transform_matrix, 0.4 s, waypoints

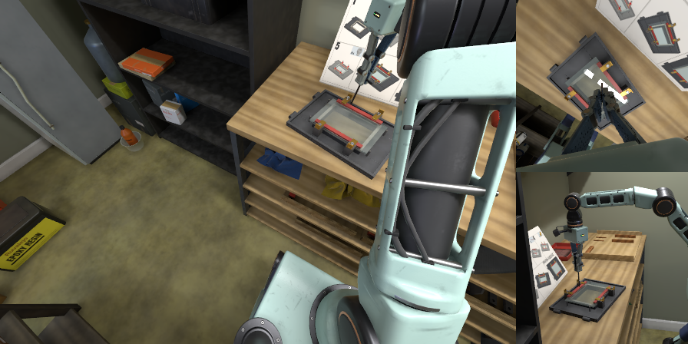R 582 185 1042, -1 0 -100, 81 -59 -1, 4. Base. Head 30 58. Camera -21 170 1392, 46 27 -85, 51 -86 0
matrix: 0.585 0.811 -0.007 0.582 0.811 -0.585 -0.001 0.185 -0.004 -0.005 -1.000 1.042; gripper: 0.004
base: 0.000 0.000 0.000
head: 0.530 1.014

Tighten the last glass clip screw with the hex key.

matrix: -0.262 0.965 -0.005 0.620 0.965 0.262 0.001 0.199 0.002 -0.005 -1.000 1.042; gripper: 0.000
